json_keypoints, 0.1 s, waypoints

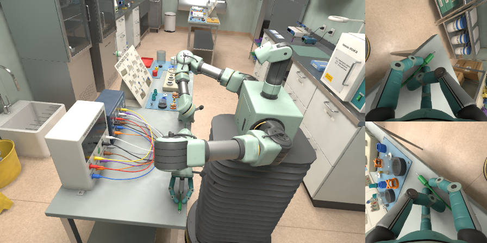R 339 -295 867, -4 -69 -72, 4 72 -70, 23, tips 0 28 102, 13 7 146, -13 7 146. L 341 278 868, -1 69 -72, 0 72 69, 23, tips 0 -29 103, 13 -7 146, -13 -7 146. Base. Camera 357 798 1614, 0 -82 -58, -100 -6 7
{"right": {"points": [343.9, -211.7, 953.7, 338.3, -310.4, 882.4, 340.0, -279.6, 852.6], "thumb": [0.0, 28.5, 102.5], "index": [13.2, 7.1, 146.2], "middle": [-13.2, 6.9, 146.4]}, "left": {"points": [341.6, 194.7, 954.1, 340.9, 293.4, 882.5, 341.1, 262.3, 852.6], "thumb": [0.0, -28.5, 102.8], "index": [13.5, -7.5, 146.0], "middle": [-13.1, -6.8, 146.5]}, "base": [0.0, 0.0, 0.000]}

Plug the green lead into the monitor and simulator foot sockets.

{"right": {"points": [343.6, -213.8, 951.2, 338.3, -312.8, 880.2, 340.0, -281.4, 849.8], "thumb": [0.0, 28.6, 102.3], "index": [13.9, 7.6, 146.1], "middle": [-14.6, 8.4, 145.9]}, "left": {"points": [340.9, 197.3, 951.3, 340.3, 296.4, 880.1, 340.4, 264.5, 849.5], "thumb": [0.0, -28.5, 101.8], "index": [13.9, -8.5, 146.2], "middle": [-13.3, -7.5, 147.0]}, "base": [-0.1, 0.6, 0.000]}
